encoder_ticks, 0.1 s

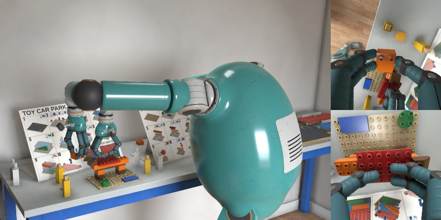R joints 97 -6 -65 40 72 -87 -6, 481 176 94, -1 0 -100, 34 94 0, 15, tips 0 -18 129, 12 14 130, -12 14 130. L joints 81 82 -69 103 -88 80 37, 471 345 159, 1 0 -100, 100 -6 1, 28, tips 0 23 146, 12 -22 147, -12 -22 146. Torso joints 454. Base. Camera -663 1362 714, 57 -79 -25, -81 -59 3
3155,1984,1305,2507,2867,1057,1978,15,0,-18,129,12,14,130,-12,14,130,2966,2982,1260,3225,1049,2959,2464,28,0,23,146,12,-22,147,-12,-22,146,454,0,0,2048

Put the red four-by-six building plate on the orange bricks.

3147,1979,1302,2499,2863,1064,1964,11,0,-15,128,12,12,129,-12,12,129,2966,2982,1260,3224,1049,2959,2465,13,0,17,144,12,-17,146,-12,-18,146,454,0,0,2048
